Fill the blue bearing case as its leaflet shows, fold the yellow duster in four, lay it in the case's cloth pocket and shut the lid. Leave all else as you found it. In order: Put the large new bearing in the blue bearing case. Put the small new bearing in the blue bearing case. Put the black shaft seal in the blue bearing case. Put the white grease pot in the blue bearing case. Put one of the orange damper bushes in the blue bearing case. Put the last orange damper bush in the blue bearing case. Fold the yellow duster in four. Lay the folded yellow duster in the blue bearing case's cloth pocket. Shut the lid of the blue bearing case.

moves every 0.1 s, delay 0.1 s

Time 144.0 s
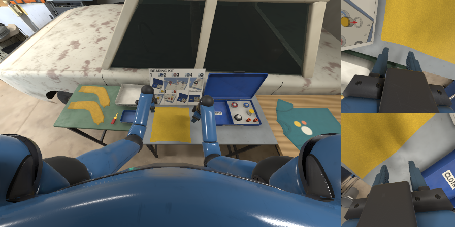C561 R543688348491599507551499586047e553651265 L467693371500600505508505401042e452643286 E500560

R482507532499484497500 L524508522496509501500
R482507533499484497500 L513504513498505500500
R481507533499484497500 L504501504
R481507533499484497500
R482507532500485497500
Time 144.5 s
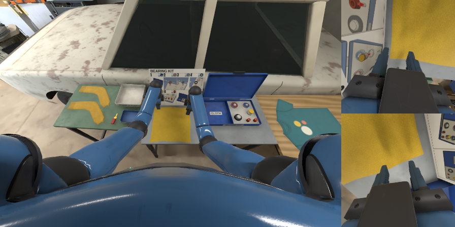C560 R533693366496600501522500598047e548644285 L476696379500600499497499400042e458633301 E500560

R485506528500487497500
R489505522500489497500
R494502513500494499500
hold
hold
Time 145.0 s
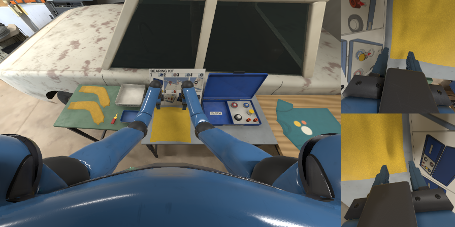C561 R527696378500600499503501600047e543634300 L476696379500600500497500400042e458633301 E500560

R500500498
hold
hold
R500509501 L501510500
R501519500500499500500 L501519500
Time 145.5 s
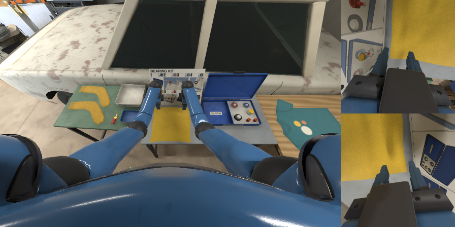C560 R527696378500600500503500600047e543634300 L476696379500600500497500400042e458633301 E500560

R501522500 L501522500
R500520500 L501520500
R500516500 L501516499
R500511500501500500490 L500511499501500500492
R500505499 L500505498
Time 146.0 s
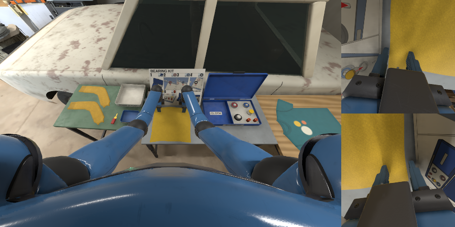C560 R527707378500600500502500600047e542633301 L476707379500600500497500400042e459631303 E500560

R500501497500500500481 L500502497500500500483
R500501496 L500501496
R500501497500500500490 L500501497500500500490
R500501497 L500501497
R500501497500500500490 L500501497500500500491
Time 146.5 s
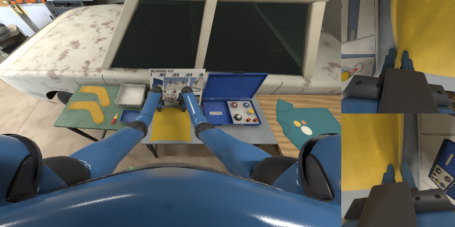C560 R527707377500600500502500600020e542634300 L476707378500600500497500400018e459633302 E500560

R500501496 L499501496
R500501496500500500495 L499501496500500500495
R500501496500500500495 L500501496
R500501497 L500501497
R500501498
